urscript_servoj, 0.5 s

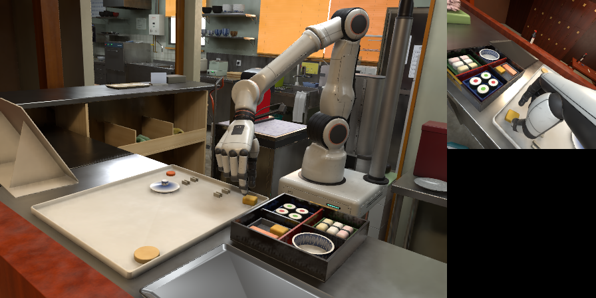R joints 31 -11 140 39 50 -93, 439 -63 994, -5 17 -98, 96 27 -1, 21, tips 21 37 177, 22 96 179, 8 62 105, -14 57 94, -31 56 84. Torso joints 531. Base. Camera 1295 524 1407, -75 -60 -28, -64 77 5
servoj([0.5457, -0.1884, 2.4411, 0.6749, 0.8730, -1.6281])
rq_move(216)
set_thumb([0.021, 0.037, 0.177])
set_index([0.022, 0.096, 0.179])
set_middle([0.008, 0.062, 0.105])
set_ring([-0.014, 0.057, 0.094])
set_little([-0.031, 0.056, 0.084])
set_torso([0.531])
set_base([0.000, 0.000, 0.0000])

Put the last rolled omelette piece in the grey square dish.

servoj([0.5332, -0.1391, 2.4870, 0.7901, 0.7973, -1.7190])
set_middle([0.009, 0.062, 0.105])
set_little([-0.030, 0.056, 0.084])
